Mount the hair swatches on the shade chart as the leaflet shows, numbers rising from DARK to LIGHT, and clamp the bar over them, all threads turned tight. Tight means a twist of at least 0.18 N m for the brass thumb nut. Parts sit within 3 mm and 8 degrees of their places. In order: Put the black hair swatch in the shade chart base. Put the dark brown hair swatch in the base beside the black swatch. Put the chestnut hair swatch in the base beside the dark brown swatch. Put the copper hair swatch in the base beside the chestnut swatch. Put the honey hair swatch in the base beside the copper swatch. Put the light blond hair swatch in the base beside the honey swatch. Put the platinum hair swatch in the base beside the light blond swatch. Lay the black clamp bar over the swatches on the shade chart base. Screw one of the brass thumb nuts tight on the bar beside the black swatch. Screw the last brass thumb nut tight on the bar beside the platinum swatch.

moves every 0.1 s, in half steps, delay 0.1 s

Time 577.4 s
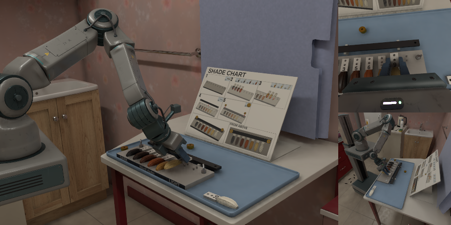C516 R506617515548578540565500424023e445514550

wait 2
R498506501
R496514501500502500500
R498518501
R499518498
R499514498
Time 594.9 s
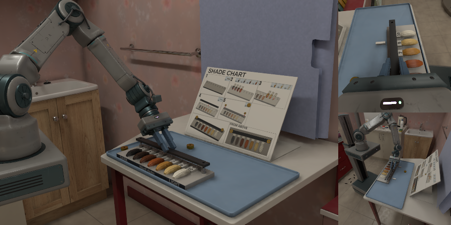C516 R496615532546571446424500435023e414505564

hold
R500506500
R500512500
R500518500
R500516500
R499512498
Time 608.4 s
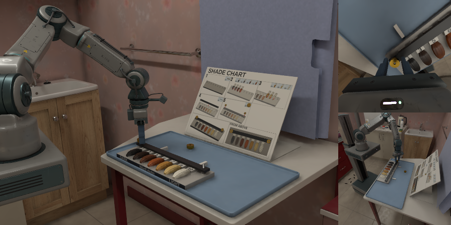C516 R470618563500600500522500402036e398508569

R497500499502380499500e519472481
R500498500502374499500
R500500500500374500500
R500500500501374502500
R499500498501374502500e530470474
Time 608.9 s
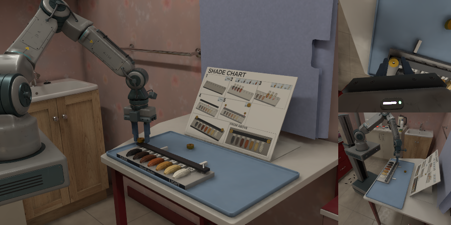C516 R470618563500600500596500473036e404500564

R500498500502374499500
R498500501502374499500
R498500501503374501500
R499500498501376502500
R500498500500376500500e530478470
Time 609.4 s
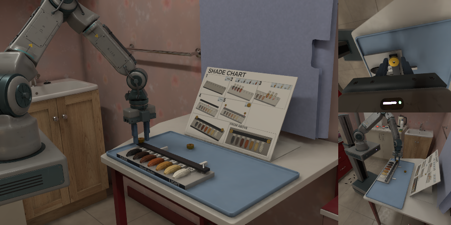C516 R470618563500600500567500574036e413493555

R500500500502374499500
R500500500503374501500
R499500498501374502500
R500498500500374500500e530484470
R498500501502374499500
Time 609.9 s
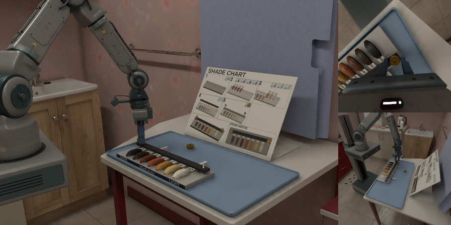C516 R470618563500600500464500593036e421488547

R500500500503376501500
R499500498503376501500
R500498500503374501500
R498500501502374499500e529494470
R500500500500376500500
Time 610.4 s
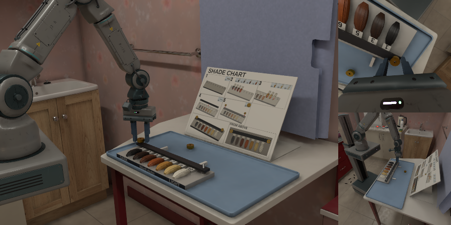C516 R470618563500600500400500509036e431485538

R498500501500376500500
R500500500503374501500
R499500498503374501500
R499500498503376501500
R500498500503376501500e528502468
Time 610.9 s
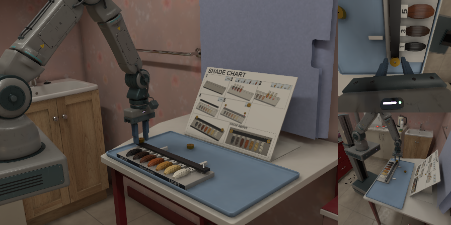C516 R470618563500600500447500415036e439485529

R500500500503376501500
R500500500502374499500
R500500500502374499500
R500500500503374501500
R500500500503384501500
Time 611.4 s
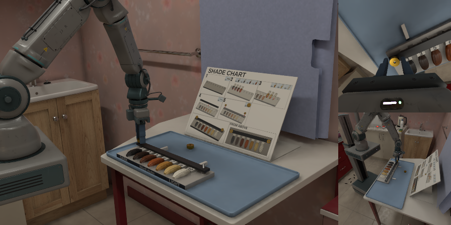C516 R470618564500600500552500414036e447486521

R500500500502424499500
R500500500500470500482
R498500501
hold
hold
R499500498500508500500
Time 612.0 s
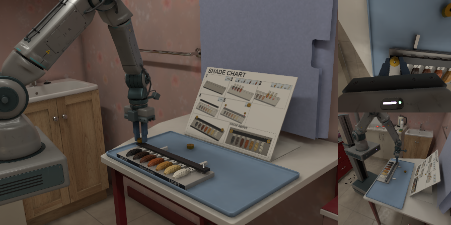C516 R470618564500600500577500436025e450487518

R499500498500548500490
R499500498500594500500
R499500498498622501500
R497500499497626499500
R498500501497626499500
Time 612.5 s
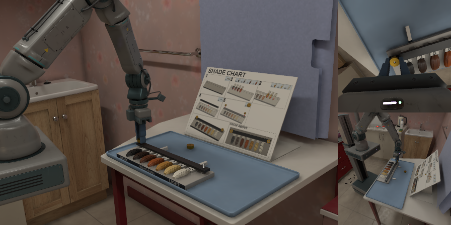C516 R470618563500600501523501403025e444485523

R498502501496626499500
R498502501496626501500
R498502501496626501500
R498502501496626501500e462500541
R498502501496626501500
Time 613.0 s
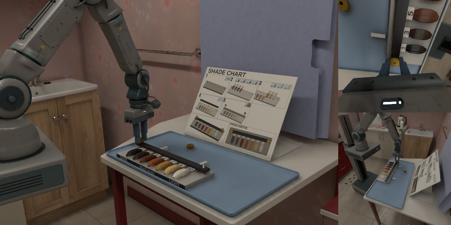C516 R470618563500600501423500436025e436484531

R498502501496624501500
R498502501498624501500
R501502502498626501500
R501502502496626501500
R501502502496626499500
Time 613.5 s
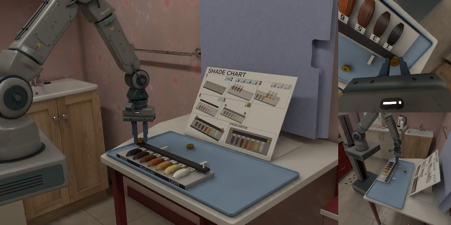C516 R470618563500600501408500540025e428485540

R501502502497626499500e459514542
R501502502497626499500
R501502502497624499500
R502502499497624499500
R502502499497626499500
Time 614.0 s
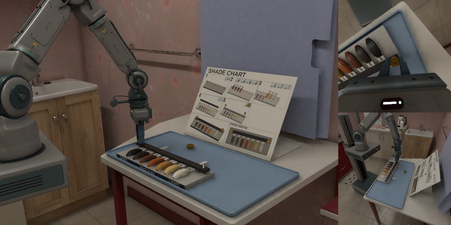C516 R469618563500600500494500600025e419489549

R502502499497626499500e460524541
R502502499497626499500
R502502499497626499500
R501502497496626501500
R501502497496626501500e462536539
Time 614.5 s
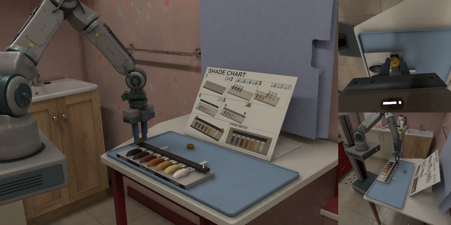C516 R469618564500600501587500550025e410494558

R501502497498626501500
R501502497498624501500
R499502498498624501500e468536531
R499502498498626501500
R499502498496626501500
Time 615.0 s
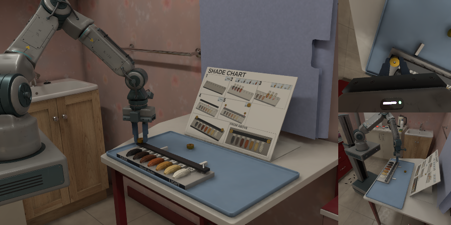C516 R469618564500600501584500445025e401503566

R499502498496626501500e475540527
R499502498498618501500
R499502498498576501500
R499502498498532501500
hold
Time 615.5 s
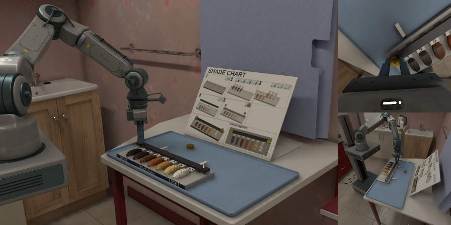C516 R469618563500600500510500401025e397509569

hold
R500502500500498500511
hold
hold
R499500498498500501500
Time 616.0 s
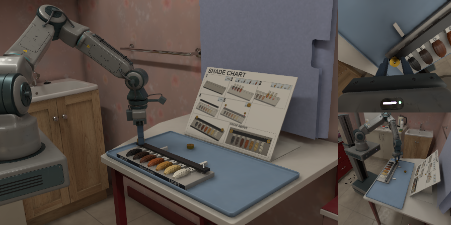C516 R469618563500600501510501400036e397509569

R499500498498492501500
R500500500500454500500
R500500500502412499500e513480488
R500498500502386499500
R499498498500382500500
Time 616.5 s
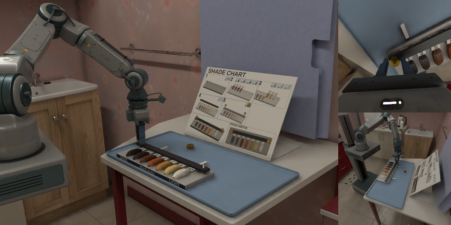C516 R469618563500600500548500412036e400505567

R500498500500380500500
R500500500500380500500e526472477
R500500500503380501500
R500500500503382501500
R500500500502382499500
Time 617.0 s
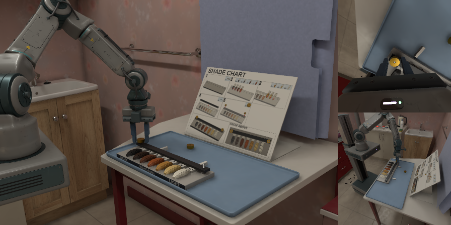C516 R469618563500600500600500498036e407497561

R500500500500380500500e526476475
R500500500500380500500
R500500500501382502500
R500498500503382501500
R500498500503380501500
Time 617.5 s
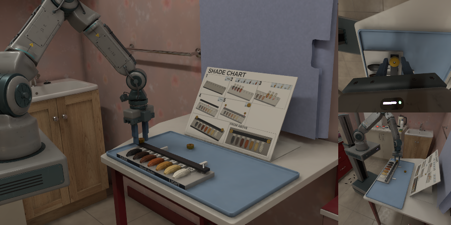C516 R470618563500600500552500586036e415491553

R500500500502380499500e530484470
R500500500502382499500
R497500499500382500500
R499500498500382500500
R500500500501380502500
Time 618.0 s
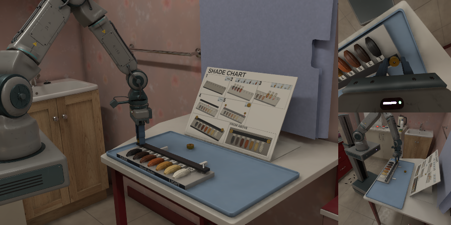C516 R470618563500600500451500587036e423487545

R500500500503380501500
R502498499503382501500
R502500499502382499500
R500500500500382500500e527496473
R498500501501382502500
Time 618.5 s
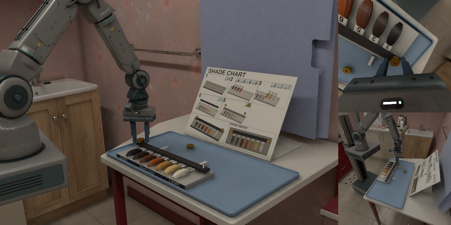C516 R470618563500600500400500501036e432485536

R500498500503382501500
R502500499503382501500
R500500500502382499500e527500471
R500500500502382499500
R500500500503380501500
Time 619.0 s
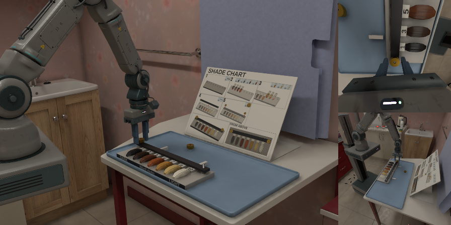C516 R470618564500600500448500414036e440485528

R501500497503388501500e529506470
R500500500501428502500
R498500501500472500482
hold
hold
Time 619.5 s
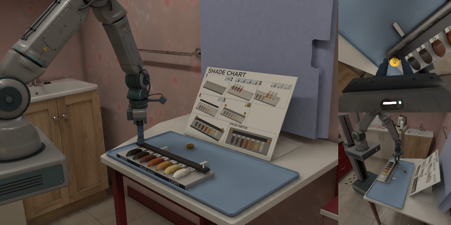C516 R470618563500600500510500400025e444486524

hold
R500500500500508500500
R500500500500548500500
R500500500500594500490
R500500500497620499500
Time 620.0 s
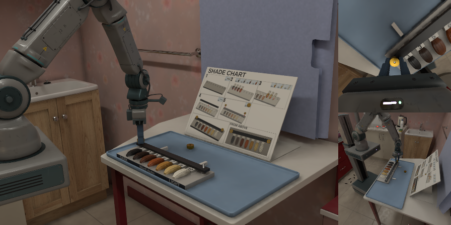C516 R470618563500600500488500401025e442485526

R500500500497624499500
R500500500497624499500
R500500500496624501500
R500500500496624501500e462504541
R500500500496624501500
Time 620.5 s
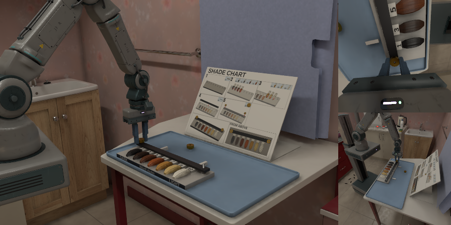C516 R470618563500600501407500464025e433485535

R500500500497622499500
R500500500497622499500
R500502500498624501500
R500502500498624501500
R500502500498624501500
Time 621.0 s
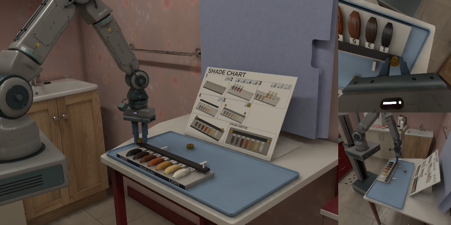C516 R470618563500600501425499566025e425486543

R500502500498624501500e460516541
R500502500496624501500
R502502499496624499500
R502502499496624499500
R502502499497624499500
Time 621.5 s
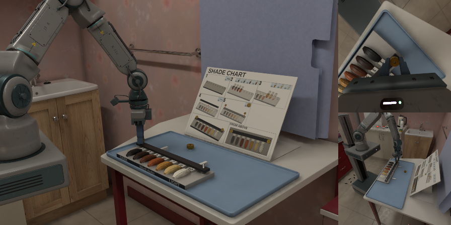C516 R470618563500600500524500597025e416491553

R502502499497624499500
R502502499497624499500e461530537
R502502499498624501500
R502502499498622501500
R502502499498624501500e466534533
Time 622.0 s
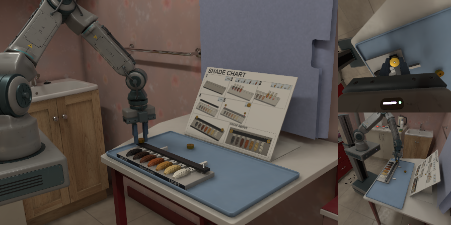C516 R469618564500600501597500523025e407497561

R502502499498624501500
R500502500496624501500
R500502500496616501500e473534527
R500502500498576501500
hold
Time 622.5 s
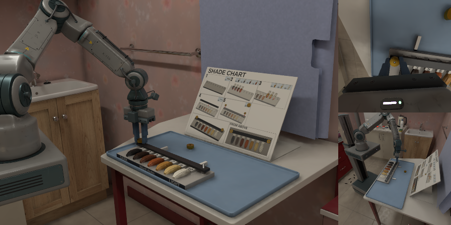C516 R469618563500600500569500428025e400505567

R500502500500506500500
hold
R500502500500506500500
R500502500500526500500
R500502500500544500500
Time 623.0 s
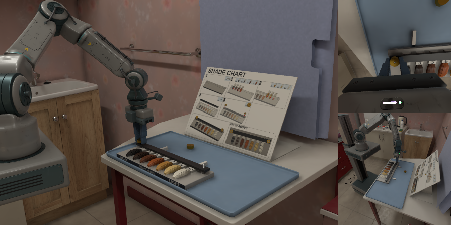C516 R469618564500600500563500422025e400505567

R500502500500536500500
hold
hold
hold
R499502498500502500511
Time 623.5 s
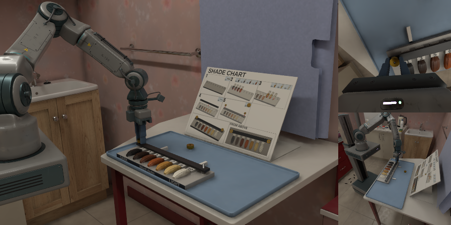C516 R470618564500600500547500412025e399506568

hold
R499500498
R499500498
R499496498
R499490498e494500500
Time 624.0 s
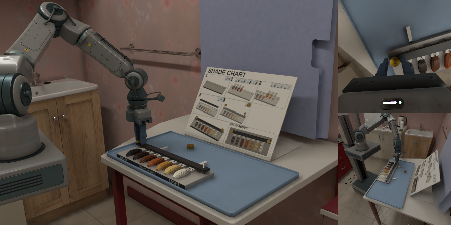C516 R469618563500600500546500411036e399506568

R500478500
R500464500
R506460500500494500507
R513472500501482502500
R534488500501458502500
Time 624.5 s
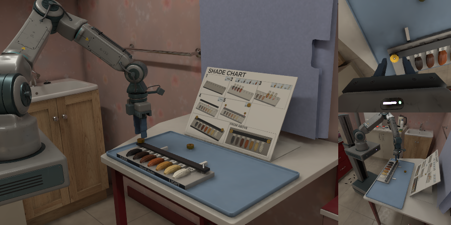C516 R471611563500600500551500414043e398502566

R558496499500428500500
R579500499500404500500e573502486
R587500498502392499500e582506481
R590502499502386499500
R590500499502384499500
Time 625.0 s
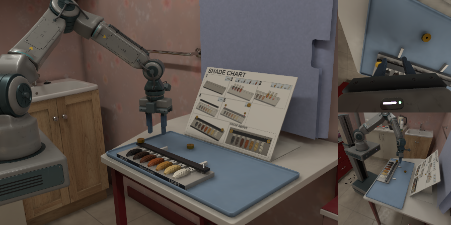C516 R489611563500600500597500477043e416503562

R590502499502384499500
R590508499502386499500
R585520499502392499500e581530471
R575536498502404499500e575540477
R554540498502430499500
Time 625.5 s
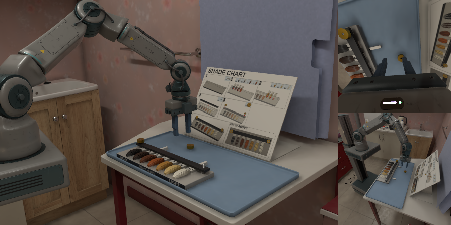C516 R511614563500600500575500567043e437509554

R531530499502460499500
R511514501502484499500
hold
R500500500500500500500
hold
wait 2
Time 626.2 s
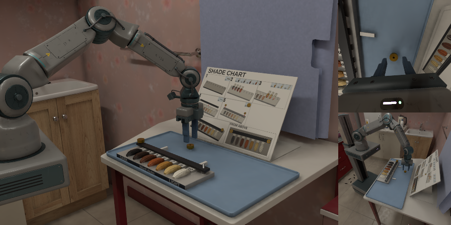C516 R515619563500600500561500579043e442512553

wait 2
R499510498
R497522497499502498500
R497530497
R497528499500502500500
R500522500
R500514500
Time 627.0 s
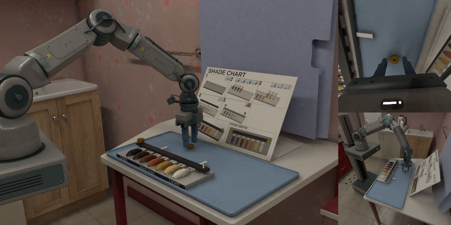C516 R515624562500600500562500578043e443515553

R498506501
hold
R500500500
R500500500500500500475
R500500500
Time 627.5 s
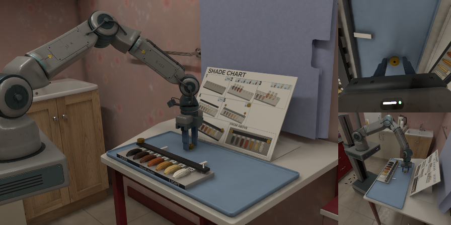C516 R515625562500600500562500578041e443516553

hold
hold
hold
R500500500500500500490
hold
hold
